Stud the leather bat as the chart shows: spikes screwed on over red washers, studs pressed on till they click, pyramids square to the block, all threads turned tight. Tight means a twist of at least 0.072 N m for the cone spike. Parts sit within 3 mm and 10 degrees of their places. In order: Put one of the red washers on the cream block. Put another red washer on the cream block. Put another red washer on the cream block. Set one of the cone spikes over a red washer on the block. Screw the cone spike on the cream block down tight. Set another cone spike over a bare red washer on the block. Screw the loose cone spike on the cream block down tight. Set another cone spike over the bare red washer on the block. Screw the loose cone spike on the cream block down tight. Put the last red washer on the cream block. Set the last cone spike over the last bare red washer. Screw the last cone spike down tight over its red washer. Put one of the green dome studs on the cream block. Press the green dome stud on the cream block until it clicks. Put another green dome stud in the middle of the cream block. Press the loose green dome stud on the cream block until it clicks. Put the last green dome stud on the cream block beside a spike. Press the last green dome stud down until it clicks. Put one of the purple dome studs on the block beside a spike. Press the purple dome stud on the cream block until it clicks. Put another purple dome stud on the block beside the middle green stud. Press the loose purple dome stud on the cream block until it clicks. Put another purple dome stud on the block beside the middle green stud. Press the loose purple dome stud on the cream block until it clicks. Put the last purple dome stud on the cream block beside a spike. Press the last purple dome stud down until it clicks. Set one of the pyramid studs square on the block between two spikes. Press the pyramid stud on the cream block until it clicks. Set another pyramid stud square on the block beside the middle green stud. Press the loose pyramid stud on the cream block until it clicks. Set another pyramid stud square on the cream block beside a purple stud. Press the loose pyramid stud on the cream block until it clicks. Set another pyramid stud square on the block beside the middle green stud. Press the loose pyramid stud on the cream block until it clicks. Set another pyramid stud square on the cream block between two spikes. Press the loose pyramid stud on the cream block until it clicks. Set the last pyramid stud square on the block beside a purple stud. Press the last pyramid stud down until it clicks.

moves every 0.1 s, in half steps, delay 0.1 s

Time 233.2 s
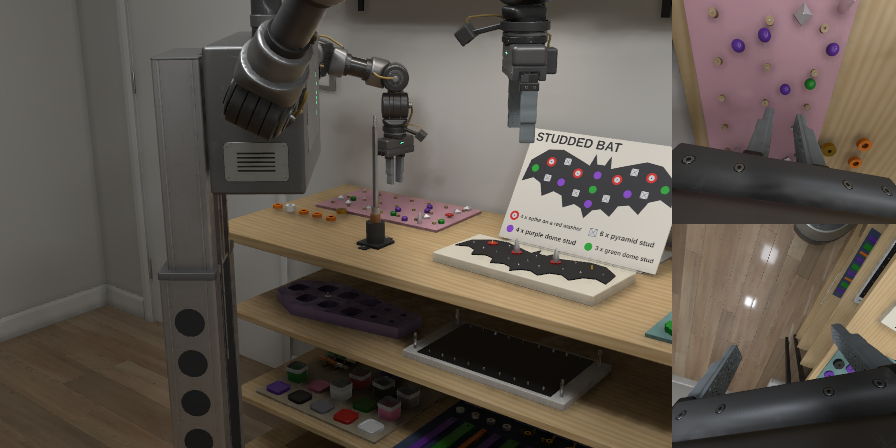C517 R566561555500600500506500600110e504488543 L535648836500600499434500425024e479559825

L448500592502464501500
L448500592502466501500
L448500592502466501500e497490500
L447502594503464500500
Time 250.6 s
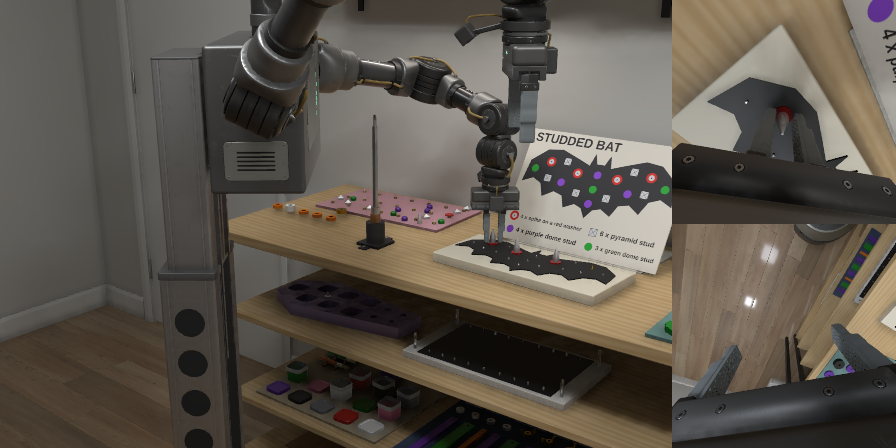C517 R566561555500600500506500600110e504488543 L592662735500600500599500513021e556570777

L500498500500396500500
L498500499500394500500e501498498
L497502500500392500500e501498498
L501498498500394500500
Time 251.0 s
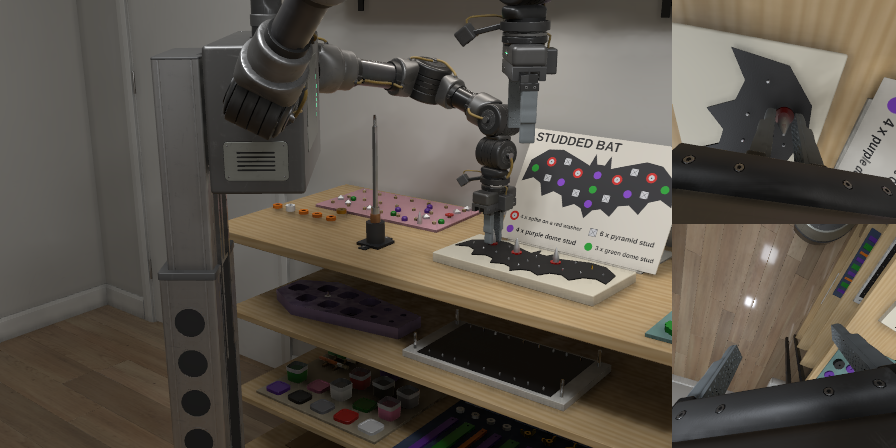C517 R566561555500600500506500600110e504488543 L592662734500600500561500579021e556569777

L500500500499396502500e499500502
L499500502500402500500e503492500
L500498500500438500500
L500500500500476500500
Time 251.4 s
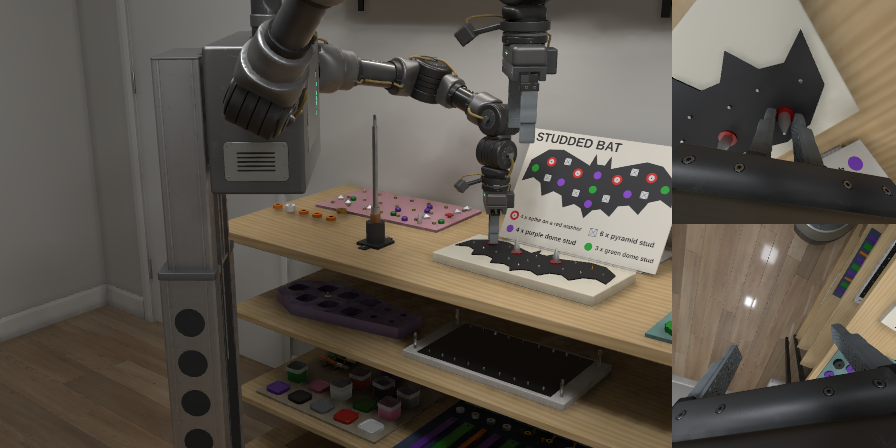C517 R566561555500600500506500600110e504488543 L592662734500600500501500600021e557569777

hold
L500500500500500500479
hold
hold
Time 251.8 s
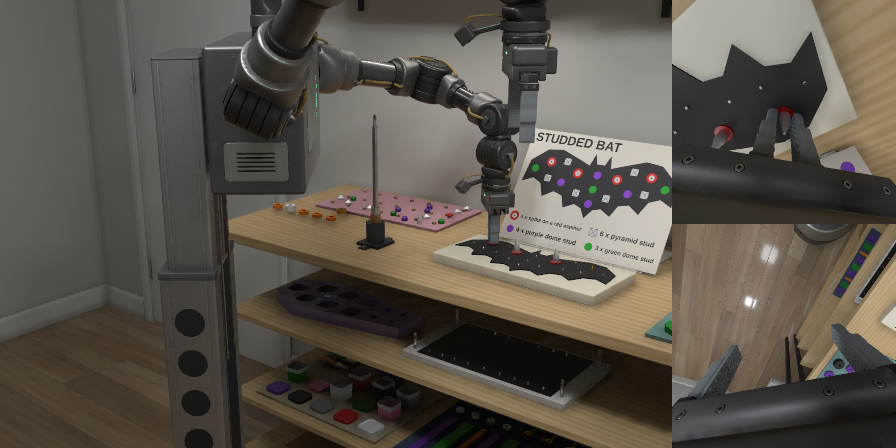C517 R566561555500600500506500600110e504488543 L592662734500600500499500600013e557569777

hold
L498500499500508500500
L498500499500544500500
L498500499500582500500
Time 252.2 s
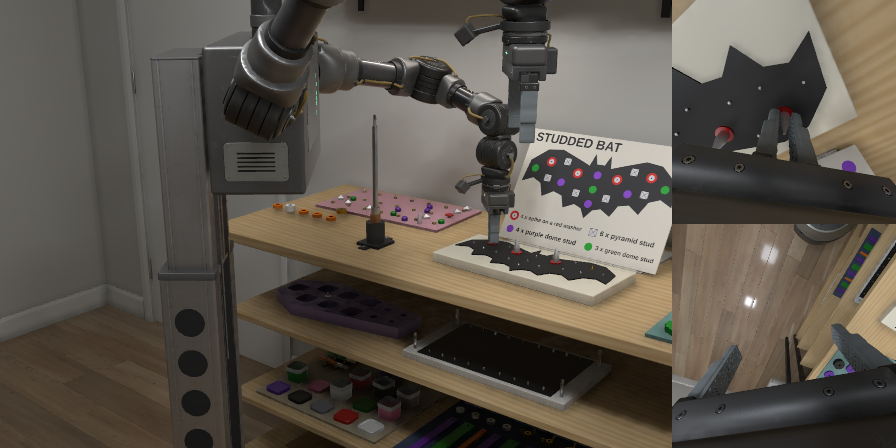C517 R566561555500600500506500600110e504488543 L592662734500600500512500599013e557569777

L500500500500602500500
L500500500500606500500e507478495
L500500500500606500500
L500500500500606500500
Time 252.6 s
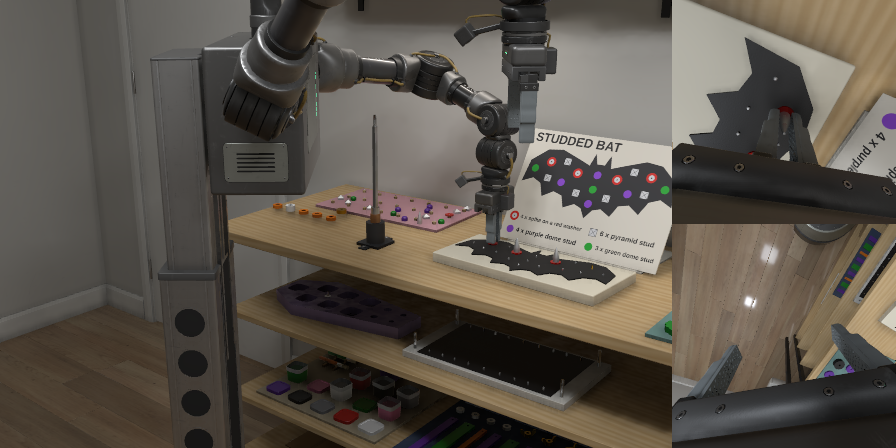C517 R566561555500600500506500600110e504489543 L592662734500600500583500556013e558565776

L500500500500606500500
L502500501500606500500e508480491
L502500501500604500500
L502500501500606500500
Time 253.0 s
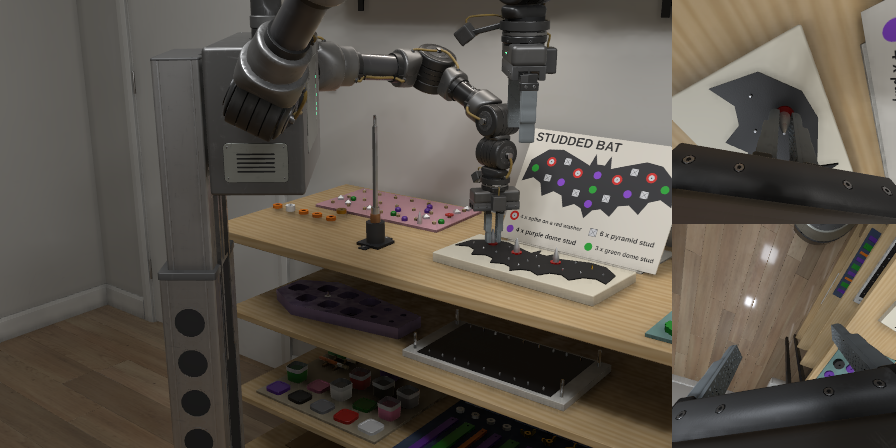C517 R565561555500600500506500600110e504488543 L592662734500600500598500481013e559562774

L502500501500606500500
L502500501500604500500e506478490
L503500503500606500500
L504500501501606498500
